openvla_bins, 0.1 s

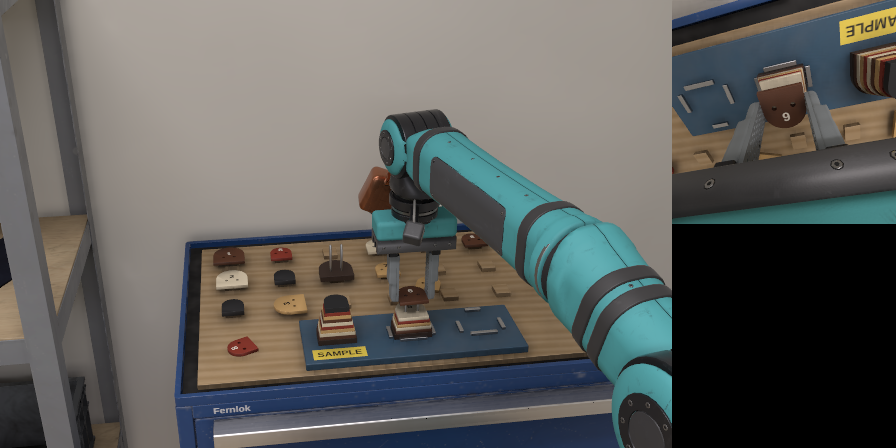R 109 95 1203, 1 90 43, -99 6 -11, 41. Base. Camera 705, -1 -90 -44

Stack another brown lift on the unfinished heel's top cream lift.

128 132 130 128 128 128 71 128 128 128
